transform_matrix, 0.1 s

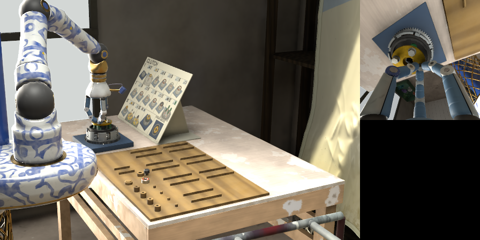R 264 445 108, -3 1 -100, -64 -77 1, 8, tips 0 -11 146, 11 6 146, -10 5 146. Base. Camera 144 -1590 708, 20 94 -29, 98 -21 1
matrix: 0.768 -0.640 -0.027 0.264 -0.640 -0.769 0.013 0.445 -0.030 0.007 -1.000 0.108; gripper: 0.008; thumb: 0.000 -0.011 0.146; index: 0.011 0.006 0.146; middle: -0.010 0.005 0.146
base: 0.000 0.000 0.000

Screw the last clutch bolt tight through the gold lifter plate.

matrix: 0.742 -0.669 -0.024 0.263 -0.669 -0.743 0.016 0.445 -0.029 0.004 -1.000 0.109; thumb: 0.000 -0.012 0.146; index: 0.012 0.007 0.146; middle: -0.011 0.005 0.146
